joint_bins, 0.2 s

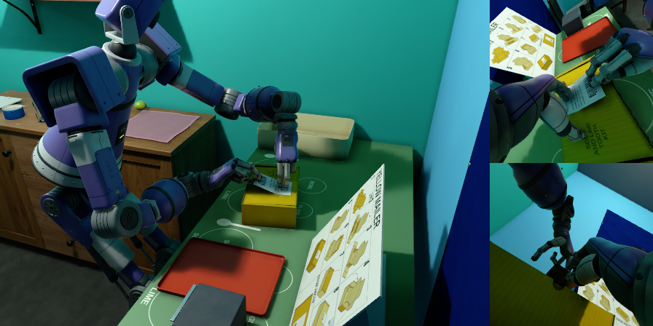R joints 45 19 -80 100 -89 -76 100, 449 42 861, 94 8 -34, 34 3 94, 0, tips 15 43 124, 23 54 125, 6 54 125, -10 43 56. L joints 73 28 -42 92 65 -87 -32, 516 91 859, -5 17 -98, -27 95 18, 71, tips 15 -4 125, 24 -90 125, 7 -90 125, -10 -40 66. Torso joints 413. Base. Camera 679 -955 1461, -23 85 -47, 97 25 -2

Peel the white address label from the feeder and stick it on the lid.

128 128 128 128 128 128 128 0 128 128 128 128 128 128 128 128 128 128 128 128 126 127 127 125 127 131 125 187 128 128 128 128 128 128 128 128 128 128 128 128 128 128 128 128
